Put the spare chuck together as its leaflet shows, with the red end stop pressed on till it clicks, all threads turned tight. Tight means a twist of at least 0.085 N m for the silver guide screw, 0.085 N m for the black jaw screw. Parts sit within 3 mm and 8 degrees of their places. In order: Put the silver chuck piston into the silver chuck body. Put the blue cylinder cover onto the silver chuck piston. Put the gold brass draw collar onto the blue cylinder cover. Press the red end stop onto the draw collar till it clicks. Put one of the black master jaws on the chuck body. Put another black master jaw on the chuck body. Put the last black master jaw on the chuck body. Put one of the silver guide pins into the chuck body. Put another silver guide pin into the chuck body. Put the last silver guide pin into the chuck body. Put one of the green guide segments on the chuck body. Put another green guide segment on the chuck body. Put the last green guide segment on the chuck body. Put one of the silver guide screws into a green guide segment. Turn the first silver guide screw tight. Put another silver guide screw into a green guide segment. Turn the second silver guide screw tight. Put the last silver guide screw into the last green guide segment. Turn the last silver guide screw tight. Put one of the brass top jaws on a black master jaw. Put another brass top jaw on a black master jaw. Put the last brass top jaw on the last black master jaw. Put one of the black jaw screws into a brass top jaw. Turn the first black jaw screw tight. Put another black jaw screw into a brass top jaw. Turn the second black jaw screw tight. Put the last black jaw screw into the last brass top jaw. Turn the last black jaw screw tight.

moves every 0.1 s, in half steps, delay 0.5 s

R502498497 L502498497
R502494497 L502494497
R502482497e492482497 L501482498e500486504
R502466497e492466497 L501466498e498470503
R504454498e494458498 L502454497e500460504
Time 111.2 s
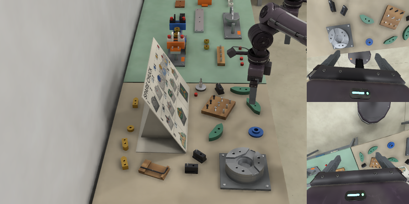C538 R621721634500600500471500404110e694632647 L574729552500600500529500596110e603644484

R504448498e495456497 L503450495e501458503
R502450497e493456496 L502452497e500458504
R501456498e492458497 L502456497e500460504
R501462498e491460499 L502462497e498464506
R501460498e491460499 L501462498e497464505
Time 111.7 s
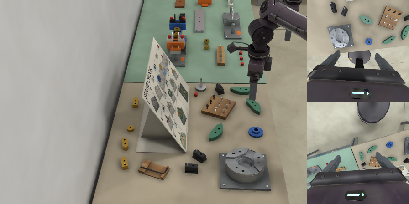C538 R621714634500600500471500404110e695626647 L574722552500600500529500596110e603638484

R502458497e491458499 L501460498e500462504
R502462497e491460499 L502462497e498462503
R502474497e489464502 L503474495e495468504
R502488497 L502490497
hold
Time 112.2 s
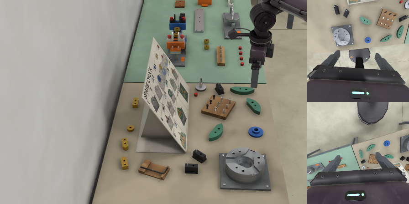C538 R621703634500600500471500404110e695616647 L574711552500600500529500596110e603629484

hold
hold
hold
hold
R503496499
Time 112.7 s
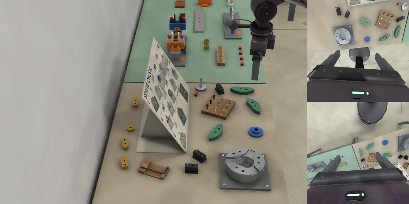C538 R621697634500600500471500404110e694607648 L574704552500600500529500596110e603620484

R503496507501502503500 L502498497
R503494518500502504500
R503492528500504504500
R504490538498504506500
R506488546499506509500e525506506
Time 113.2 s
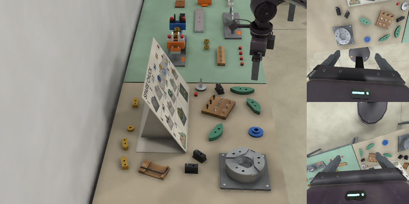C538 R621697634500600500471500404110e694607647 L574704552500600500529500596110e603620484

R509488553498506511500e530506505
R512490560498506511500e534514510
R516492567497508512500e536520514
R521498571497506512500
R526504571497506512500
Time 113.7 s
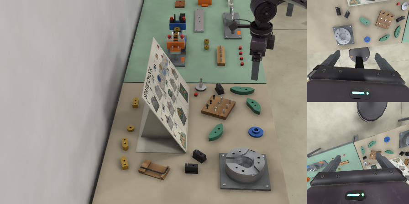C538 R622695644494600499467497406110e701609650 L574704552500600500529500596110e603620484

R529512570495506511500
R531520570494504513500
R533532564492502512500
R534544555494500510500
R530556545494496510500e524558518
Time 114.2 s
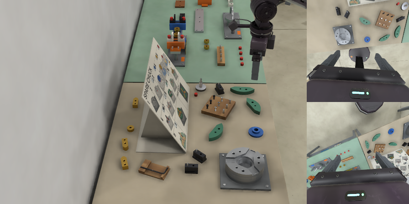C538 R626694661484599496463490408110e711614653 L574704552500600500529500596110e603620484

R523566534492492509500e518566521
R519574522493490507500e508572521
R512580510493486507500e499576521
R502586497494482506500e487576520
R494588484495478504500e475576520
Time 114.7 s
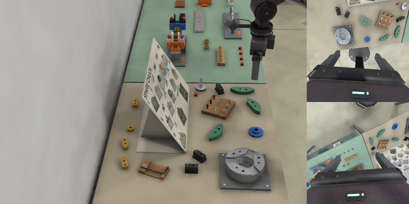C538 R635705681471595488464478409110e724631659 L574704552500600500529500596110e603620484

R485586476497474505500e467570519
R479580470500470504500e457562515
R475576465502466501500e450558511
R472570463504464500500e442550513
R466558464506462502500e439536506
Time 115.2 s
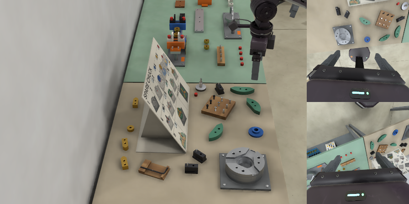C538 R637728683468592477480469407110e724650664 L574704552500600500529500596110e603620483

R466548469509460501500e433526505
R470542473512460500500e435518501
R470534481514462500500e433510500
R471524489515462498500e433504497
R472514499518462497500e431498496
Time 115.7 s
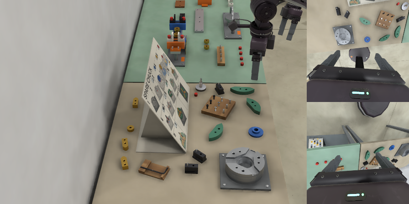C538 R628749675476592468513471405110e711664667 L574704552500600500529500596110e603620483

R475506505520464498500e438490496
R476500511520468498500e445486493
R479494518519470496500e445484489
R483490520519474496500e449482491
R482486521518476497500e456484491
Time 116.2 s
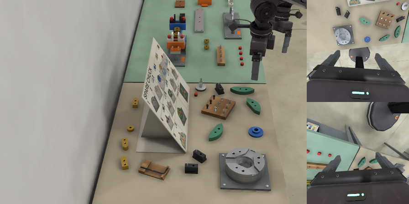C538 R620758671487595473545481413110e697666667 L574704552500600500529500596110e603620483

R486484522515478498500e463482491
R489484521514482497500e465482492
R491484518513488499500e472484492
R494486513510490499500
R496492507506494499500
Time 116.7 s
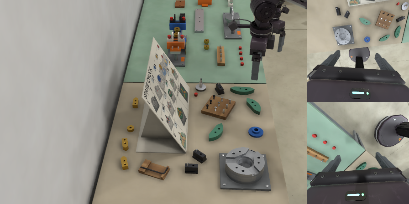C538 R613757677497599490570495429110e682661665 L574704552500600500529500596110e603620483

R501496503504498498500
hold
hold
hold
hold
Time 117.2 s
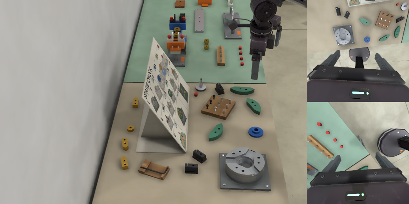C538 R610754682500600499578500438110e677657664 L574704552500600500529500596110e602619483

hold
R503496495
R504494493
hold
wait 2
R502510497500500500460
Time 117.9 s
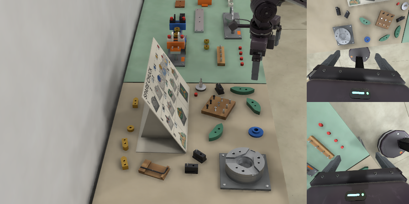C538 R610754682500600500578500438110e677657664 L574704552500600500529500596110e602619483

R502522497500500500460
R501534498502500501460
R504538498
R502534497499500502460
R501526498499500502460
R504512498500500500460
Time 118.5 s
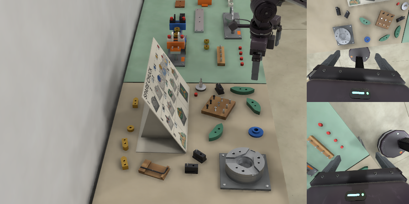C538 R610755682500600500578500438110e677657664 L574704552500600500529500596110e602619483

R502500497502500501470
hold
hold
hold
B504502503
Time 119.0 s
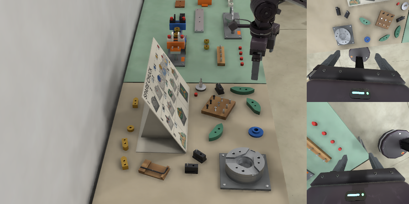C538 R611765682500600500578500438053e675661663 L574704552500600500529500596110e602619483

B512506509
B521510515
R494500494 B528513521
B534516525
B538519528
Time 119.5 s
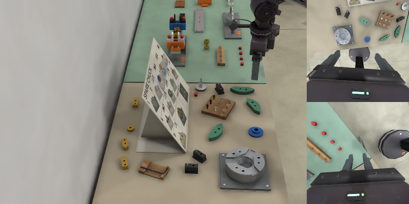C538 R610765682499600500578501438030e674661663 L574704552500600500529500596110e602619483

B540520529
R507494497500500500500 B539519529
B538519529
B535517527
B530514522
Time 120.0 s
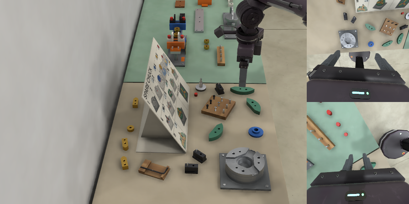C538 R588765674499600500582501443030e653662659 L559704541500600500523500597110e592620475

B523511517
R506498502 B516508512
B507504506
hold
hold
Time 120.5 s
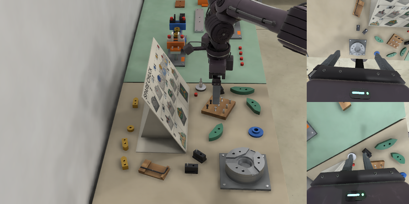C538 R546764654500600500588500453030e611661647 L534704519500600500511500599110e574619456

hold
hold
hold
hold
hold
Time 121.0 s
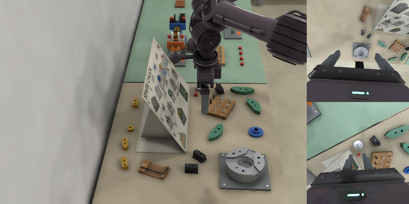C538 R537764649500600500590500456030e605661644 L529704513500600500508500600110e571619452

hold
hold
R506504499500504500500
R503512499500506500500
R503520499500508500500
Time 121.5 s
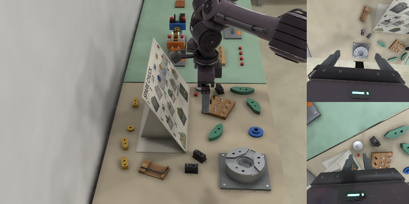C538 R536765648500600500590500456030e604661644 L528704513500600500508500600110e571619453

R504526500500510500500
R507528500500510500500
R506524499500508500500
R506518499
R503510499502502501500
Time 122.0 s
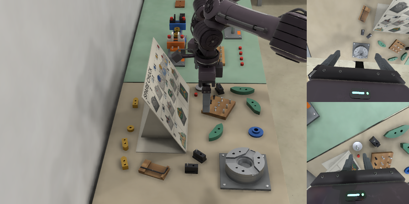C538 R537767649500600500588500453030e603663643 L529704514500600500508500600110e571619453

hold
hold
hold
R503502499
R501510498
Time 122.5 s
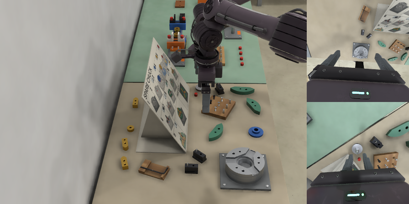C538 R538773650500600500585500447030e602666642 L529704513500600500508500600110e571619453

R501518498
R500524500
R501528498
R501526498
R502518497
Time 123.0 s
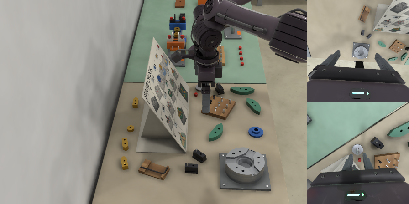C538 R538776650500600500585500447030e602667642 L529704513500600500508500600110e571619453

R504510498
R504504498
hold
hold
R502496497500500500470
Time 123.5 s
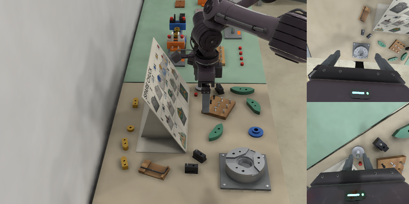C538 R537783650500600500585500447030e599671639 L529704513500600500508500600110e571619453

hold
hold
hold
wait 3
R503500499
hold
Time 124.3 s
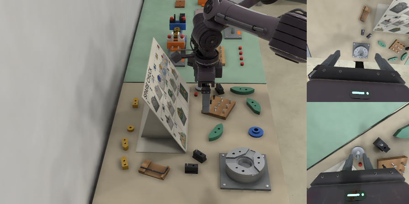C538 R537784650500600500585500447026e599672639 L529704513500600500508500600110e571619453

hold
R504494498
R504486498
R502470497
R505460492
R508456477
R512460458
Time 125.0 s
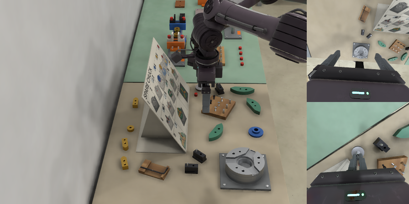C538 R537783650500600500585500447007e599672639 L529704513500600500508500600110e571619453

R517470437
R521480419e502490504
R524484406e496492500
R526486400e495496497
R525488397e487500491
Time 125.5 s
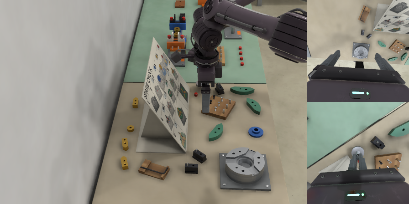C538 R538775647500600500585500447007e603667643 L529704513500600500508500600110e571619453

R525488397
R528488397
R528490397
R525490397
R526488396
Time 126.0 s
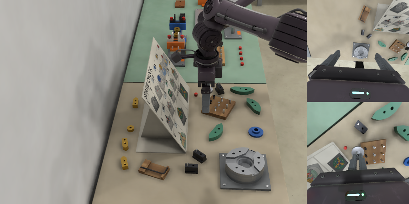C538 R543770622500600500585500447007e604664644 L529704513500600500508500600110e571619453

R528488397e459506464
R525488397e454506457
R525488397e453508451
R527490398e453514444
R525490397e453512439
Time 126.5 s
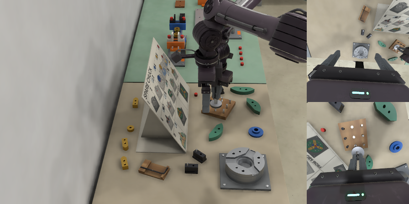C538 R549768594500600500585500447007e597667638 L529704513500600500508500600110e571619453

R525488397e450498430
R527488398e451492421
R527488398e456492417
R527488398e460486410
R526490400e467490410
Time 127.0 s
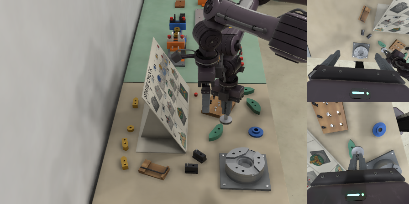C538 R556765566500600500585500447007e584669625 L529704513500600500508500600110e571619453

R525496409e477502417
R521502423e485500424
R515510443e489490439
R511516464e495500459
R506516483e500510478
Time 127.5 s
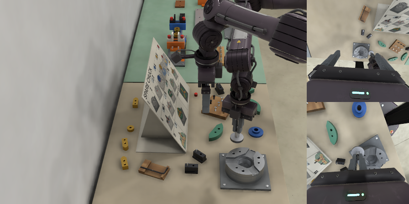C538 R561763540500600500585500447007e574667606 L529704513500600500508500600110e571619453

R504514498e501510491
R503508502e501504503
Re500502500
hold
hold
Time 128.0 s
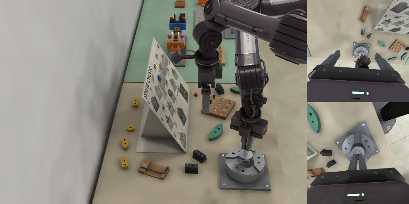C538 R565765520500600501585500447007e570667586 L529704513500600500508500600110e571619453

hold
R502498501
R501498503
R500500504
hold
hold
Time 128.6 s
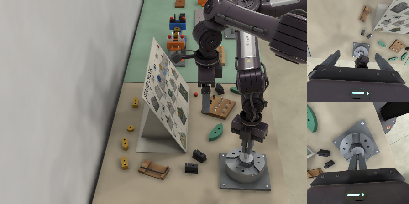C538 R566767520500600500585500447007e570668586 L529704513500600500508500600110e571619453

R503498502
hold
hold
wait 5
R502500501
R501502503
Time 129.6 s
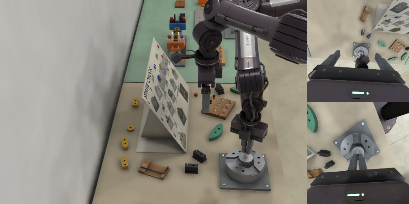C538 R565767520500600500585500447007e570668587 L529704513500600500508500600110e571619453

R502504504
R502504504
R501506503
R502508501
R503510499
R503508499
R502508501
R502508501
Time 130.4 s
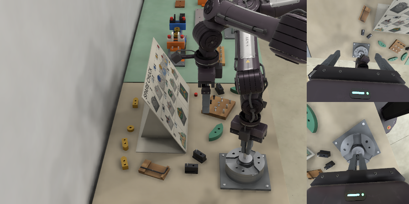C538 R565769521500600500585500447007e570668587 L529704513500600500508500600110e571619453

R503508502
R503508502
R502508501
R502508501
R502510501
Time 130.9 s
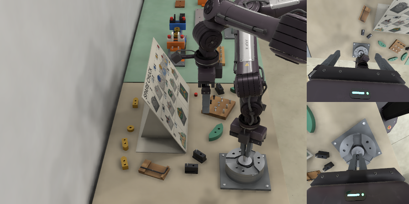C538 R565772521500600500585500447007e570670586 L529704513500600500508500600110e571619453

R502510501
R502508501
R503508502
R504508500
R503506499
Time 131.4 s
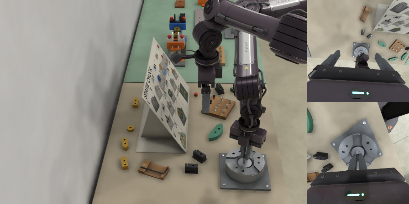C538 R565775521500600500585500447007e570672586 L529704513500600500508500600110e571619453

R502502501
hold
hold
R502498501499500502513
hold
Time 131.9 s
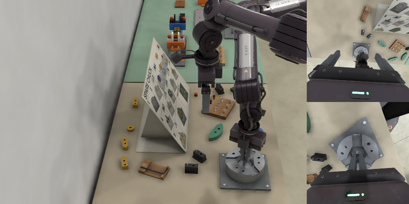C538 R565778521500600500585500447007e571674585 L529704513500600500508500600110e571619453

R502498501500500500500
hold
hold
R503496502
R503490502
R502478501
